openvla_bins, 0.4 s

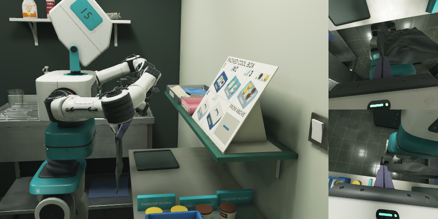R -173 98 1205, -48 87 14, -14 -24 96, 2. L -203 43 1427, -48 86 15, 13 24 -96, 2. Base. Camera 673, 1 -97 -24

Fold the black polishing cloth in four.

128 128 128 128 128 128 4 128 128 128 128 128 128 0 128 128 128
